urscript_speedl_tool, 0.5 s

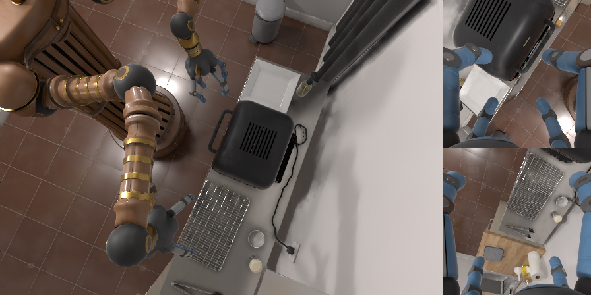R -176 806 -107, 2 100 0, 72 -2 -69, 195, tips 0 -110 179, 109 0 179, 0 109 179, -109 0 179. L -39 1023 413, 34 83 -45, -64 -15 -76, 109, tips 0 65 179, 64 0 179, 0 -64 179, -64 0 179. Camera 1411, -1 99 16, 100 1 0

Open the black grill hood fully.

speedl(in_tool([-0.001, 0.001, 0.000, 0.00, 0.00, 0.00]), a=5) # right
rq_move(0) # right
set_thumb([0.000, 0.000, 0.000]) # right
set_index([0.000, 0.000, 0.000]) # right
set_middle([0.000, 0.000, 0.000]) # right
set_ring([0.000, 0.000, 0.000]) # right
speedl(in_tool([-0.055, 0.018, 0.143, 0.13, 0.26, -0.63]), a=5) # left
rq_move(112) # left
set_thumb([0.000, 0.000, 0.000]) # left
set_index([0.000, 0.000, 0.000]) # left
set_middle([0.000, 0.000, 0.000]) # left
set_ring([0.000, 0.000, 0.000]) # left
